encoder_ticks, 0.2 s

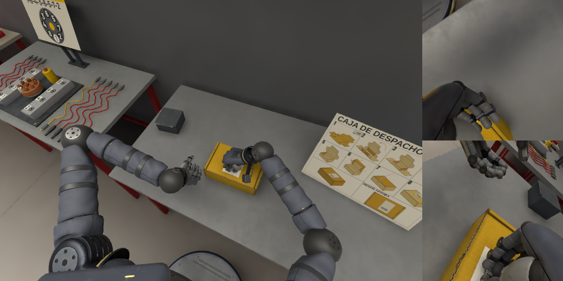R joints 67 17 -67 78 87 -70 -38, 547 39 892, 0 0 -100, -1 100 0, 5, tips 15 37 125, 21 57 125, 4 57 125, -13 58 122, -28 60 109. L joints 104 45 -109 136 58 -85 -78, 477 185 971, 93 14 -34, 35 0 94, 25, tips 15 -27 124, 21 -67 125, 4 -67 125, -12 -67 122, -27 -69 109. Torso joints 655. Base. Camera 191 -113 1702, 47 31 -83, 44 -89 -8
2815,2242,1287,2936,3043,1251,1612,5,15,37,125,21,57,125,4,57,125,-13,58,122,-28,60,109,3229,2557,803,3594,2704,1083,1159,25,15,-27,124,21,-67,125,4,-67,125,-12,-67,122,-27,-69,109,655,0,0,2048

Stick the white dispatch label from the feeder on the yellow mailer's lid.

2828,2256,1298,2953,3054,1232,1622,8,15,34,125,21,59,125,4,59,125,-13,59,122,-28,62,109,3230,2556,804,3595,2704,1082,1161,25,15,-27,124,21,-67,125,4,-67,125,-12,-67,122,-27,-69,109,655,0,0,2048
